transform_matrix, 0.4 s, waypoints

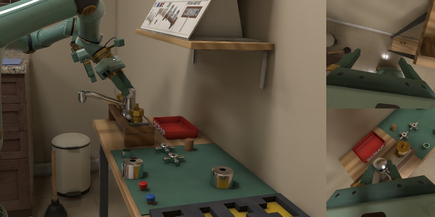R 548 -46 135, 55 -37 -75, -55 -84 1, 39. L 473 309 119, 34 0 -94, 0 -100 0, 110. Base. Camera 298 -1183 385, 30 92 -25, 95 -30 4
right matrix: 0.634 -0.546 0.548 0.548 -0.402 -0.838 -0.370 -0.046 0.661 0.015 -0.750 0.135; gripper: 0.039
left matrix: 0.940 -0.004 0.342 0.473 -0.003 -1.000 -0.003 0.309 0.342 0.002 -0.940 0.119; gripper: 0.110
base: 0.000 0.000 0.000

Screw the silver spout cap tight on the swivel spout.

right matrix: 0.167 -0.974 0.152 0.551 -0.722 -0.226 -0.654 -0.045 0.671 -0.001 -0.741 0.135; gripper: 0.001
left matrix: 0.940 -0.004 0.342 0.473 -0.003 -1.000 -0.004 0.309 0.342 0.002 -0.940 0.120
